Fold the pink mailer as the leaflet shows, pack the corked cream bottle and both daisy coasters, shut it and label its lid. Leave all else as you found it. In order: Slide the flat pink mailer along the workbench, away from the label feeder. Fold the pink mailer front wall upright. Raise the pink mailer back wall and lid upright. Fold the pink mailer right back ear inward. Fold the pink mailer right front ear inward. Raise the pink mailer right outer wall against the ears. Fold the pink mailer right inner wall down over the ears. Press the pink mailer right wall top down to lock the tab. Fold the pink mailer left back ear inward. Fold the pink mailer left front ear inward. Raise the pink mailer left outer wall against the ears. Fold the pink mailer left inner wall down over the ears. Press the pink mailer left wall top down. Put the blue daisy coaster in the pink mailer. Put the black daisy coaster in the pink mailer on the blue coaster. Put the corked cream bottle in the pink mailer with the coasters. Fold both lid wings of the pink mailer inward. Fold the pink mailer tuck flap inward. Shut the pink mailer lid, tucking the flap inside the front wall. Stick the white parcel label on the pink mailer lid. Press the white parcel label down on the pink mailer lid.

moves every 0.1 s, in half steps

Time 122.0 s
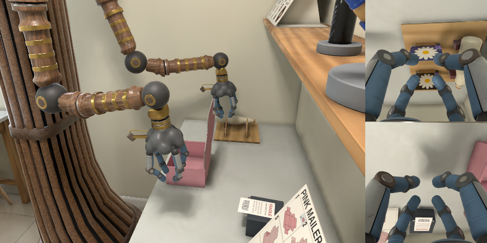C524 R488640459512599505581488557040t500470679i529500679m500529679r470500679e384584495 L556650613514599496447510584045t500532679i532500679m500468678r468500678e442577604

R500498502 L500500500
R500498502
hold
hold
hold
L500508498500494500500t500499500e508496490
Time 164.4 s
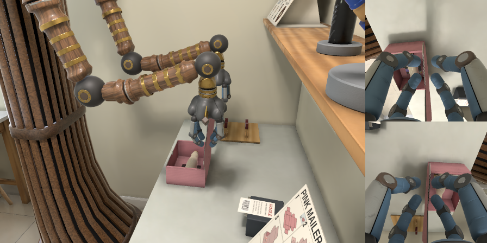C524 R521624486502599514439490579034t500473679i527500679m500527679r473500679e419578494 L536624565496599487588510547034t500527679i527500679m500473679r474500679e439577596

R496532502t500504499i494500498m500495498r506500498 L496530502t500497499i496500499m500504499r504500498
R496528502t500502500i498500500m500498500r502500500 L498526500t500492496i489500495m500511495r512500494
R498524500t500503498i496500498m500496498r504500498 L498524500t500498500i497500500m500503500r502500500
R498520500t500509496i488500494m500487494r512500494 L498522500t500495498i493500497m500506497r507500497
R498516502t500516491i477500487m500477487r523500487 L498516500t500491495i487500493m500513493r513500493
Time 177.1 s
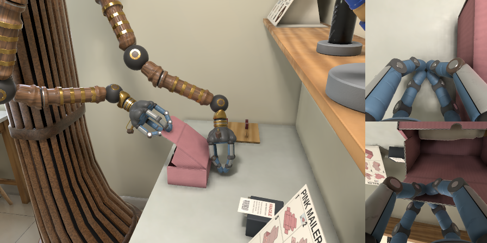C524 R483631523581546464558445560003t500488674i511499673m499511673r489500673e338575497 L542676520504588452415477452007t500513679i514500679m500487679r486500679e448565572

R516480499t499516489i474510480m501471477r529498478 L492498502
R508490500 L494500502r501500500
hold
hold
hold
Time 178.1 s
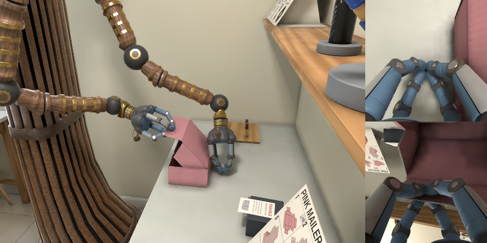C524 R487630522589526462545436562003t500488673i510499672m498510672r489500673e342577496 L541676521503587451415477453006t500512678i514500679m500487679r487499679e449565572

R532550496492498458500t500517488i474501480m502473480r528500479 Lt500501501
R534550496494498460500
R530546497494500462500
R526538497494500466500
R526534497497498470500 Lt500502500r501502499
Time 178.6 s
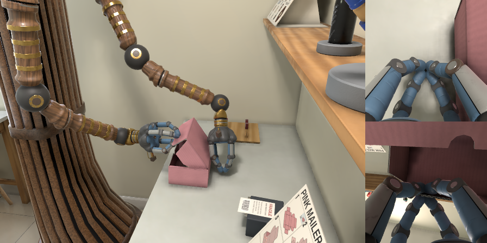C524 R494639521590481462513428568006t500486675i510497673m494512673r485502674e367583497 L542676521502587451415476452006t500512679i514500679m500487679r487499679e450565572

R524530497497498476500
R520526497497500484500t500520485i474503478m504472478r532498476
R510518500500500500500t500513490i481503484m504479484r525498483
R494506502505500522500t500488500i509502499m504507499r496498498 Lt500503501
R480496503508498536500t500462503i534502504m504535505r466498504
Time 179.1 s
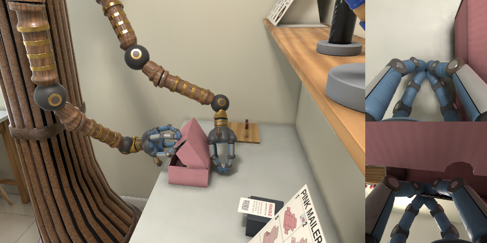C524 R495640521589474462509428569013t500482674i512498672m493514672r483502673e380584501 L541676521502587452416476452007t500513679i514500679m500487679r487501679e449565572

R470488503508498542500t500456504i542503506m504544507r463498505 Lt500502501
R468476505508498540500t500464503i545502506m505549506r458499505 Lr500499500
R464470508508498540500t500484501i527501503m506538501r476500502
R462464508508500542500t500496500i513500501m504515500e394472495
R452466510506500540500m502499500r497500500
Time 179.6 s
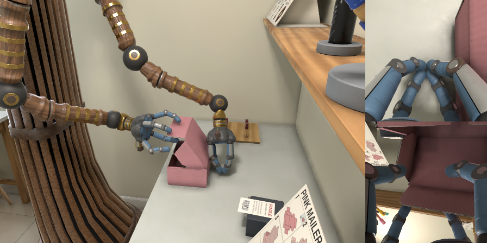C524 R487636522592510462534431564110t500439679i559500679m500569678r440500679e348579495 L541676520503587452415477452008t500514679i513500679m500487679r487500679e447566572

R437476515506498534500m500492501 L498498502t500499500
R453476514507496530500m500493500r501500500
R490462508509490530500
R518452505511488529500
R522450505513488529500
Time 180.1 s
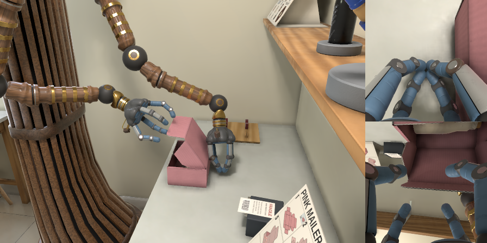C524 R480626525585544471552440561101t500440679i560500679m500560679r440500679e331572498 L541676521504587452415477452008t500514679i513500679m500487679r487500679e447566572

R522452505513488529500
R524456505511486529500
R530460505511488531500
R536466504512490535500
R550480500512494539500
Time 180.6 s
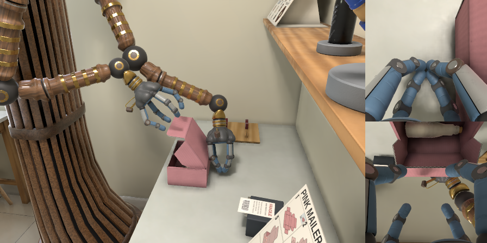C524 R489616526569571486563450560101t500440679i560500679m500560679r440500679e341577497 L541676520504587452415477452008t500514679i513500679m500487679r487500679e447566572

R562492495510496542500e632540534
R558496493508498538500e628530530
R542500492505500530500
R520500497503500516500
hold
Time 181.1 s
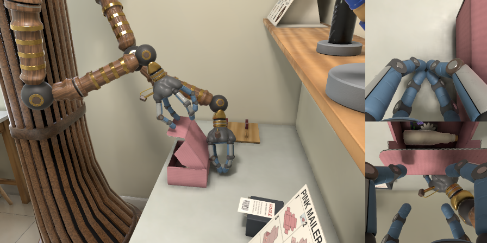C524 R500616525550586492572464559101t500440679i560500679m500560679r440500679e368583502 L541676521504587452415477452008t500514679i513500679m500487679r487500679e447566572

hold
hold
R500500500
hold
hold
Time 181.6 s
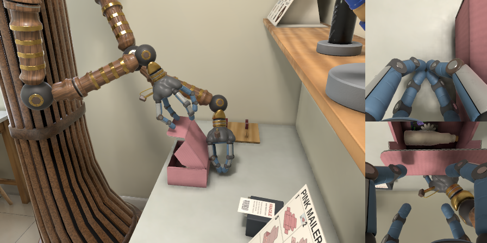C524 R499616525549587492573464559101t500440679i560500679m500560679r440500679e368583502 L541676521504587452415477452008t500513679i513500679m500487679r487500679e447566572

R500500502
hold
hold
R498498500
hold
R498506500
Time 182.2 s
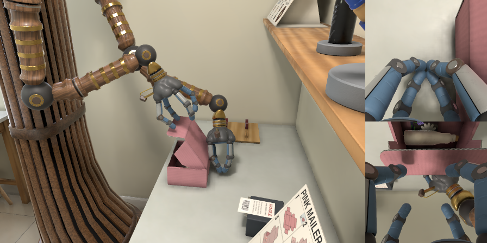C524 R500616525549587492573464559101t500440679i560500679m500560679r440500679e369583502 L541676521504587452415477452008t500513679i513500679m500487679r487500679e447566572

R498522500500498500500
R494534500500496504500
R486544501500498508500
R482548503500498510500
R484550503502498510500
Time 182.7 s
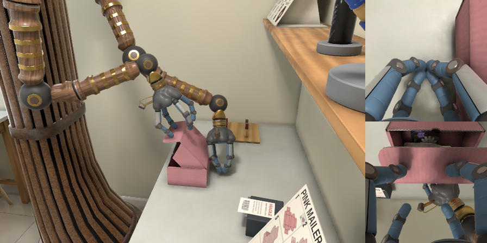C524 R497626525545589493573468560101t500440679i560500679m500560679r440500679e367583502 L541676521504587452415477452008t500513679i513500679m500487679r487500679e447566572

R490552502503500512500
R498554500501502512500
R506552498500500508500
R512550497i499501500
R512548499500500502500i497502499
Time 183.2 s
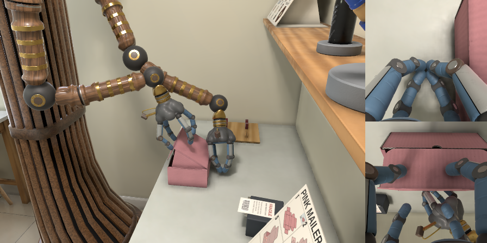C524 R497641525537593495576474560101t500440679i562498679m500560679r440500679e371584502 L541676521504587452415477452007t500513679i513500679m500487679r487500679e447566572

R508546500500502502500 Lt500499499
R504540500500502504500i499502500r501500500
R500532500502500506500t500506499i492502499m500492499r509500498
R498526500502500508500 Lr500501500
R496522502502500510500t500507499i491501499m500492499
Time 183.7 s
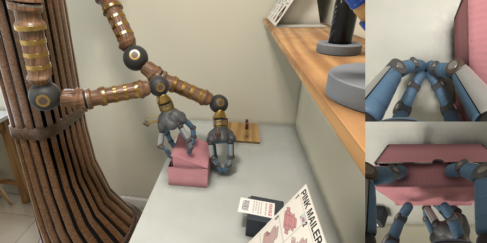C524 R497652525530595495578479559095t500441678i560499679m500555678r446500678e375584502 L541676521503587452416477452006t500512679i513500679m500487679r487500679e448566572

R496516502503498512500t500508499i490500498m500493499r506500499 Lt500501500
R494512502503498514500t500508499i489500498m500493499r506500499
R492514502503500520500t500509499i489500498m500493499r507500499
R490520502503500528500t500510498i490502498m500490498r510500498
R492520500505500530500t500510498i490503498m502487497r512498498
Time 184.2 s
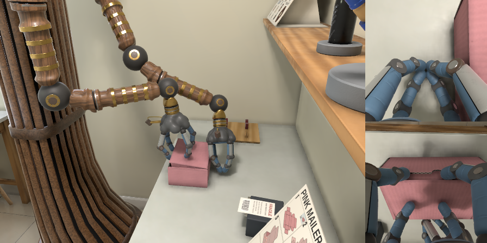C524 R494657525511599498581492559083t500448678i550498677m498550677r453501676e384584501 L541676521503587452416477452007t500513679i513500679m500487679r487500679e447566572

R494516500505500526500t500510498i490503498m503485497r512498498
R496500502503498518500t500507499i490502499m501491499r507499500
R494478506i493501499m500497500r504500500
R494460490500508498500t500493503i509500503m499513504r487500504
R490454456501524486500i511500503
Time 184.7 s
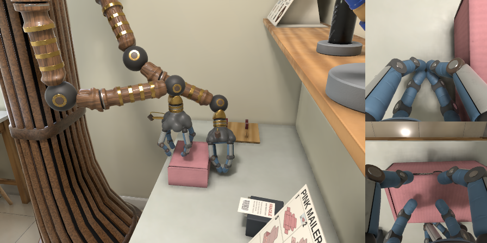C524 R493653523503600500584497555072t500453678i545500677m500544677r457500677e390584501 L541676521503587452416477452007t500513679i513500679m500487679r487500679e447566572

R491460426503536478500t500501502i500500503m500500503r500500503
R492470406503544474500t500511500i490500501m500490501r510500501 Lt500499500
R497480398503548472500t500513500
R507490400507550470500t500512500i487500500m500488500r512500500
R520496407510550467500t500512500i487500500m500487500r513500500
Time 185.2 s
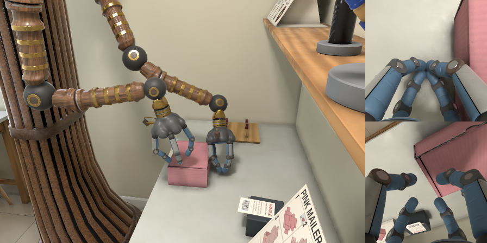C524 R494647500526597499595474518055t500463679i538500679m500537679r463500679e371584502 L541676520504587452415477452007t500513679i513500679m500487679r487500679e447566572

R532504414512550467500t500503499i497500499m500498499r502500499
R546510422516550465500t500509496i487500494m500487494r513500494
R555516429518548465500t500502500i497500500m500497500r503500500
R559518433520546465500t500503501i497500501m500498501
R563520435520546465500t500500502i500500503m500501503r500500503
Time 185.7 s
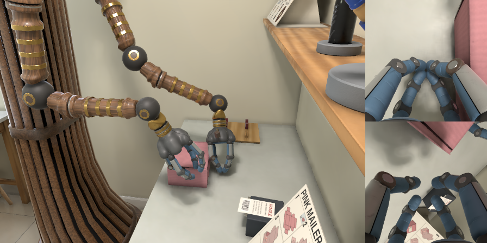C524 R508650478553584496580448469036t500472678i527500678m500527678r473500678e369583504 L541676521504587452415477452007t500513679i513500679m500487679r487500679e447566572

R563520437520546465500t500505498i492500497m500492497r508500497
R563520439520546465500t500516492i477500488m500477488r523500487
R563520439520548463500t500502499i496500498m500496498r504500498
R563520439520548463500t500505498i492500497m500493497r508500497
R558518447519540469500t500491505i513500507m500513507r486500507
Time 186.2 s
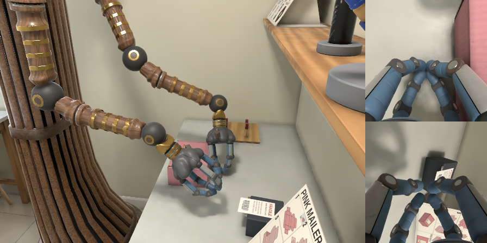C524 R528656458575564481533440427017t500480675i516500674m500516674r485500674e378584502 L541676520504587452415477452007t500513679i513500679m500487679r487500679e447566572

R546514460515532475500
R529508475509522484500
R512500491504510492500
hold
R498498504
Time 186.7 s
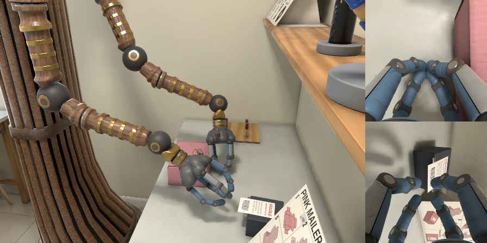C524 R534658453578557474516442420033t500474679i526500679m500526679r474500678e384584499 L541676520504587452415477452007t500513679i513500679m500487679r487500679e447566572

hold
R506504500
R518512495
R530520493
R538526490
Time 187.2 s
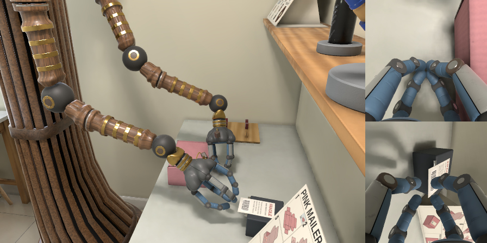C524 R539662451578557474516442420033t500474679i526500679m500526679r474500678e389584497 L541676520504587452415477452007t500513679i513500679m500487679r487500679e447566572

R541522488500502500500t500501499i498500499m500498499r501500499
R539510488t500505498i493500497m500494497r506500497
R532500493t500501500i499500500m500499500r499500500
R524498495t500502499i496500498m500497499r503500499
R514498497t500504498i493500497m500493497r507500497
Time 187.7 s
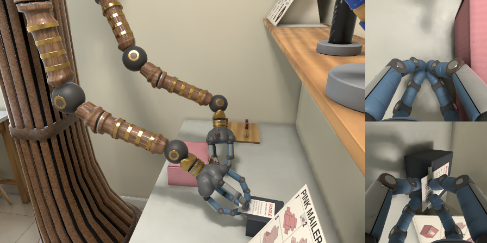C524 R549664448578557474516442420027t500476678i522500677m500523677r476500677e400583491 L541676520504587452415477452007t500513679i513500679m500487679r487500679e447566572

Rt500508496i488500494m500488494r513500494
hold
Rt500502499i496500498m500496498r504500498
Rt500496502i503499501m499503502r498500501
Rt500497502i502499501m499503501r498500501
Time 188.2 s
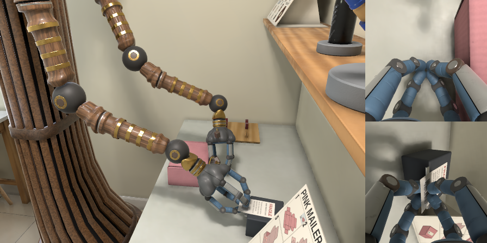C524 R549664448578557474515442420014t500482675i515501674m501515674r483500674e401582491 L541676520504587452415477452007t500513679i513500679m500487679r487500679e447566572

Ri501499500m499501501r500500501
Rt500501499i498499499m499499499r502500499
R498492502
R498484502t500501499
R498468502t500502500i498500500m500498500r503500499
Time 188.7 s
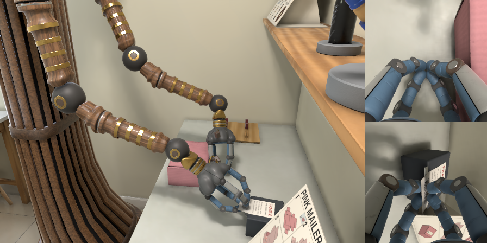C524 R549662448578557474516442420016t500481675i515500674m500516674r483501675e400583491 L541676520504587452415477452007t500513679i513500679m500487679r487500679e447566572

R498452504t500502500i497500499m500497499r504499498
R496436508t500503499i496500498m500496498r505500497
R497422512t500503499i496500498m500496498r504500498
R497422514t500503499i496500499m500496499r504500499
R499436512i497500499
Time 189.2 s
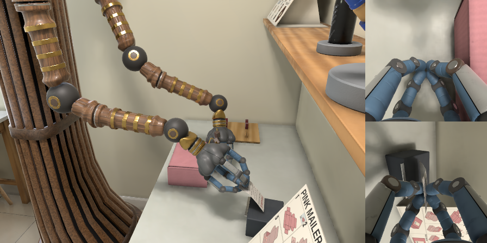C524 R548644450577558474516442420008t500485674i512500673m500513673r487500673e394583494 L541676520504587452415477452007t500513679i513500679m500487679r487500679e447566572

R500460508i497500499
Rt500502499i496500498m500496498r503500498
Rt500500501i500500501m500500501r499500501
R498498500
hold
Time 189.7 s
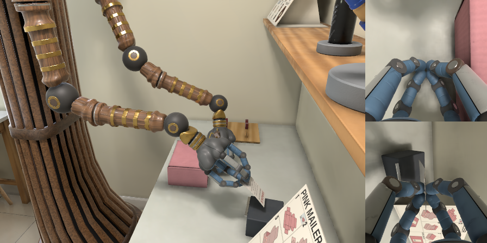C524 R548641451577558474516442420009t500485675i512500674m500513675r487500674e394584495 L541676520504587452415477452007t500513679i513500679m500487679r487500679e447566572

R489496513500498500500t500501500i498500499m500499499r501500500
R472496533500496500500t500498501i502500501m500502501r498500502
R453498556500496498500
R437498573500494498500t500500501i500500501m500500501r500500501
R432496581500492500500t500500501r499501500
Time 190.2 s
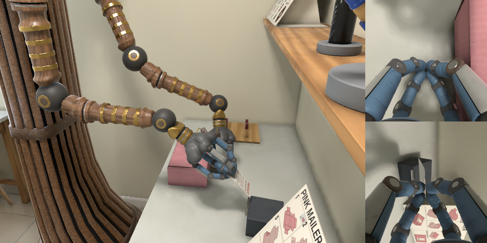C524 R537640464579557477519443420011t500484676i513500675m500514675r486499675e382584500 L541676520504587452415477452007t500513679i513500679m500487679r487500679e447566572

R430498583498492500500t500501500i498500499m500498499r501501499
R430500581498494500500t500502499i497500498m500497498r502501499e430492541
R432500581500494500500t500502498i496500497m500496497r503501498e432490541
R432498581500492498500t500503498i495500497m500495497r505500497e432486537 L506494502500498500500
R430498581500492498500t500504498i494500497m500494497r506500497e429484527 L520486501500496500500
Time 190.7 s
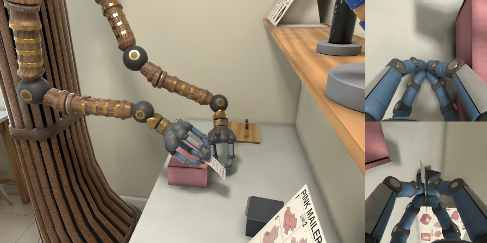C524 R518640487580557483525442422008t500485676i511500674m500512674r487500674e361582512 L542675520504587452416477451007t500513679i513500679m500487679r487500679e447566572

R430498581500494500500e431482513 L522464503504496502500
R432500583500492500500m500494497r506500497e434482503 L510436510508496504500
R440500587500492500500t500504498i494500497e444482503 L495416512514498505500t500501500r499500500
R452502592m500493497r506500497e462488498 L481412513518498507500
R475506599500496500500t500503499i495501498m500496498r504500498e487498489 L466428510522498507500t500503500i502500500m500498500r497500500
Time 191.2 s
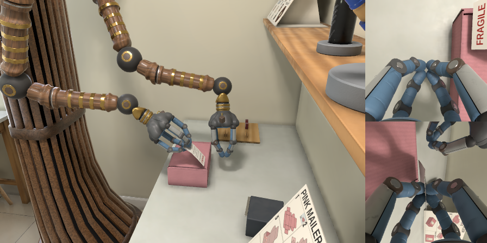C524 R502640512581558487529442424006t500486676i511499675m500512674r488500674e344577514 L542656523502593462419480446008t500514679i513500679m500487679r486500679e442566568

R499512600t500501499i498501499m501498499r502500499e516508489 L452454506524500507500
R508524578500500498500r502501499e526510489 L444474501526500507500t500504500i505500500m500495500r496500500
R500538538500500496500e518506491 L442486501526500507500i504500500m500496500
R491536512e506502494 L454490498520500505500
R492518502e503502488 L474494499
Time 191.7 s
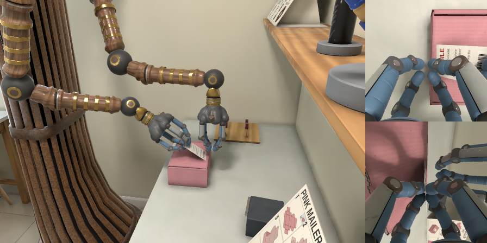C524 R502647525582556487529441424007t500486676i511500675m500512675r488500674e347578512 L530651524498598482419488442016t500518679i518500679m500482679r482500679e431569566

Re505504480
Rt500501500e507506478
Re507504478
R494506500500500498500 L490498500504500502500t500502500i502500500m500498500r497500500
R484522503500500492500t500502499m500497499e492498506 L466492500514500503500
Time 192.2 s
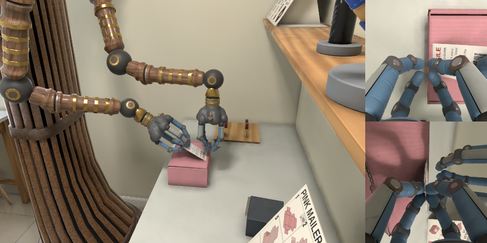C524 R502649525582556488528441424007t500486676i511500675m500512675r488500674e348578508 L528651524497599484420488442017t500518679i518500679m500482679r482500679e431569566

R476532503498500490500i497500499e487496517 L450490498520500503500t500503500i503500500m500497500r496500500
R476528505498500492500e491494520 L454490500518500503500
R486518505500500494500r503501499 L470492499512500503500
R494510502 L486496501
hold
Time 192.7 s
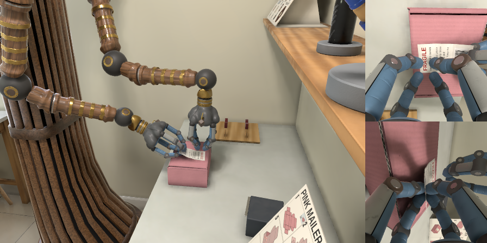C524 R498655526586550487525439425007t500486676i511500675m500512675r488500675e345577512 L518649524495600497420494440023t500521679i521500679m500479679r478500679e426570566

L500500502
hold
R498498502
hold
R496496502 L496496502
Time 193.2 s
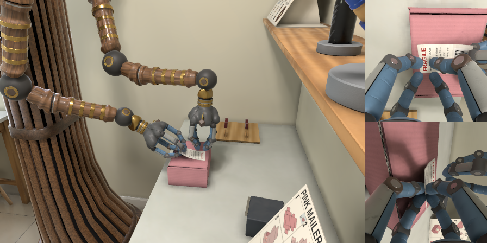C524 R498655526586550487525439425007t500486676i511500675m500512675r488500675e345577512 L519649524494600497420494440023t500521679i521500679m500479679r478500679e426570566

R496496504
hold
hold
R498500500r504501498 L496502500
L486520497504502498500
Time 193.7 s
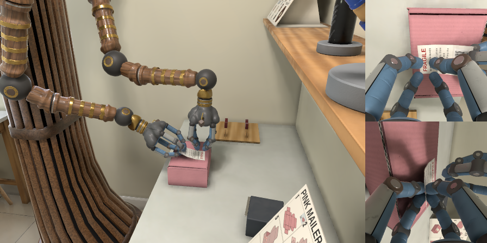C524 R498655526586550487525439425007t500486676i511500675m500512675r488500675e345577512 L518649524494600497420494440023t500521679i521500679m500479679r478500679e426570566

L476536493506502496500
L480540493504500496500
L488536497502500498500
R498498502 L496526500
Ri498500499r503501499 L498520502t500502501
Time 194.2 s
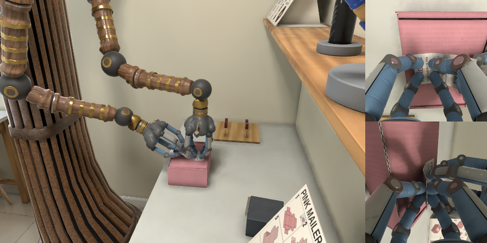C524 R497655526586550487525439425007t500486676i511500675m500512675r488500675e345577512 L515658523497600500420497441020t500519678i520501678m499480678r478500679e425571567

Rt500501500i499500500m500499500r501500500 L496518504t500503501
Rt500499500i501500500m500501500r499500500 Li502499502m502498502
Ri501500500m500501500r498500500 Lt500504502i503498502m502497502
R498498502 Lt500505502
R492498502t500499500 Li504498502m502496502r499500501
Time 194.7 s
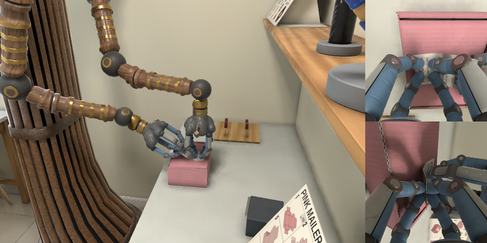C524 R497655526586550487525439425009t500485676i513500676m500514676r487499675e345577512 L515658522497600500419498441019t500519677i519501678m499481677r479500678e425571567

R484496505 Lt500506503m502495503
R476496507e482494497 Li505497503
R468494507t500500499e476492493 Lt500507503i506497503m502494503
R462492508e470490495 Lt500506503i507497504m503492504
R454492510r500503499e465488490 Li508497504m503491504
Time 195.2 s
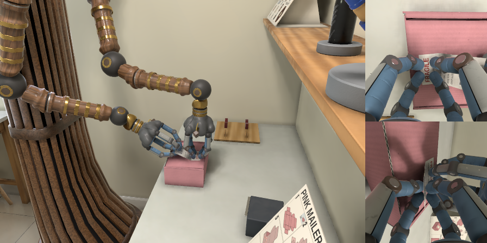C524 R492654526586550487524439425013t500481678i513500676m500514676r485498676e341576511 L514658523496600500419497441023t500523679i519500677m500481677r479501678e424571568

R443490513t500502498e457484484 Li509498504m503491504r498498501
R437486515t500505497e451480482 Lm503491505
R445488513t500505497r501502499e459484478 Lt500502502i509498505m502491505r498498502
R464492506t500499501i504500501m500504501r498500501e475488483 Li509499505m502490505
R484496503t500496503i506500502m500505502r496499503 Lt500502501i509499504
